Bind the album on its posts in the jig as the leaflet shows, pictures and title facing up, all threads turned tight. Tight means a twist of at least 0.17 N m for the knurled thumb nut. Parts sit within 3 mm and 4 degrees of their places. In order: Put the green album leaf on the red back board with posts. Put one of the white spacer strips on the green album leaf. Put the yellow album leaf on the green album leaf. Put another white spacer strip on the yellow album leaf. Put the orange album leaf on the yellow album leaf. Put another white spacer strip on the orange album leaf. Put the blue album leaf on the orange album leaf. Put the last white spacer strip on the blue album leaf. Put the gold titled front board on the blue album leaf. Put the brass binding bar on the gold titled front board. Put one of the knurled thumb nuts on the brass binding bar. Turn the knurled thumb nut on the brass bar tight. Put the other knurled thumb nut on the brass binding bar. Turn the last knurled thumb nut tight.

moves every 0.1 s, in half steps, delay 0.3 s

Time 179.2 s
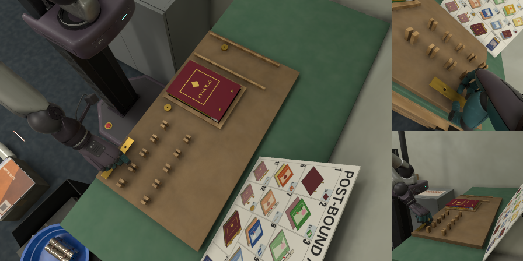C570 R436668288500600500584500446009t518530607i518563608m506545565r490542558l478541552e367551337

R605478559
R619490566
R624496569
R626500570
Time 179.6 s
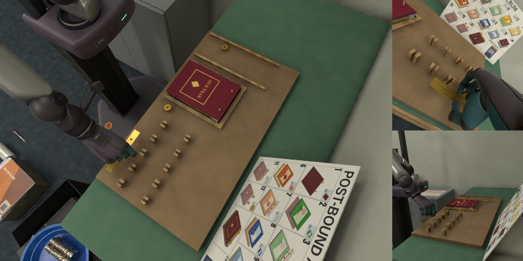C570 R445660293500600500584500446009t518530607i518563608m506545565r490542558l478541552e373543342

R625500572
R625500572
R623498571499500497500
R623500571
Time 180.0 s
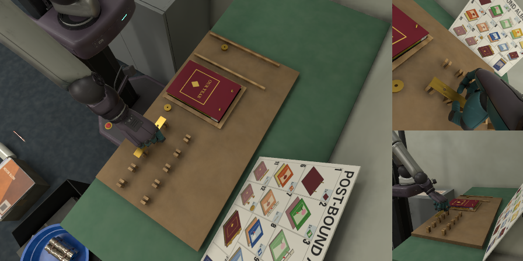C570 R465660304499600500584501446009t518530607i518563608m506545565r490542558l478541552e393537341

R623498571
R625500572
R625498572
R625498572
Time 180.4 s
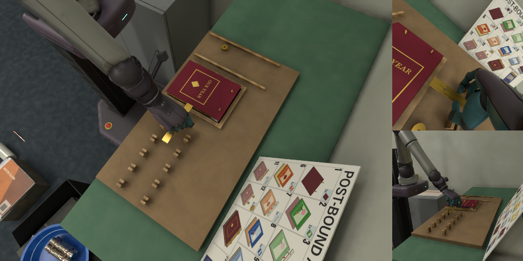C570 R486660315500600500584500446009t518530607i518563608m506545565r490542558l478541552e415534344

R623498571
R613500565
R597498557
R564498537
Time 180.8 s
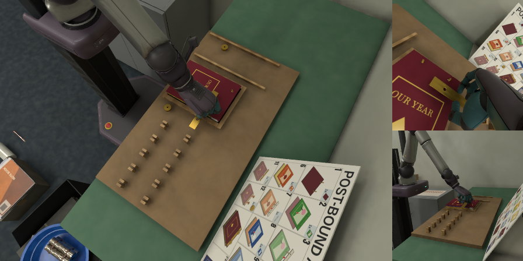C570 R506660326500600500584500446009t518530607i518563608m506545565r490542558l478541552e436533354

hold
hold
hold
hold
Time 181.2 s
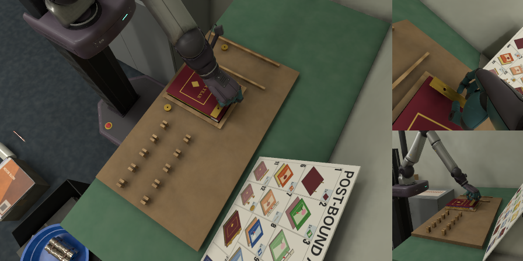C570 R521661335500600500584500446009t518530607i518563608m506545565r490542558l478541552e452535368

R497498501
hold
hold
R496498500
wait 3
R497504501493500505500
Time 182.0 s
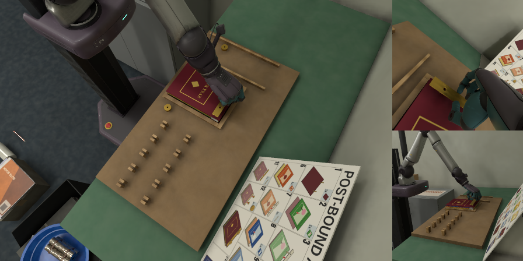C570 R522660335500600500584500446009t518530607i518563608m506545565r490542558l478541552e453535369

R497508501486500509500
R501512503486498509500
R500512500
R498516499496500503500
R496518498t499501499i500495497r500501499
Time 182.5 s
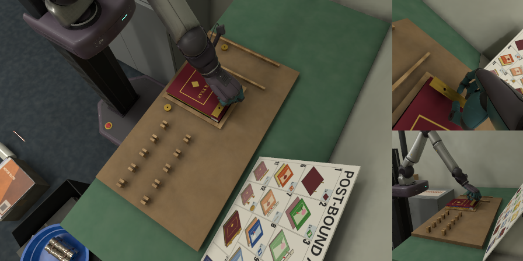C570 R521661335498600497584500446009t518530607i518563608m506545565r490542558l478541552e455536373

R497514501
hold
hold
hold
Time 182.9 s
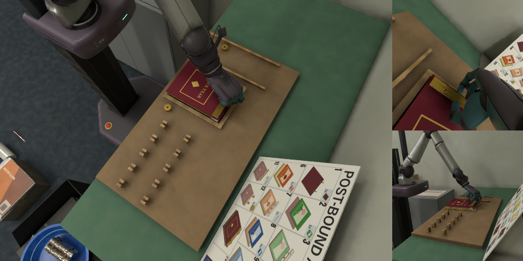C570 R522664335496600494584500446009t518530607i518563608m506545565r490542558l478541552e459538376

Ri501497499
Rt500501500i500499500
Rt500499500i500501500
R496498498t500496501i500503500
Rt499494500i499505500
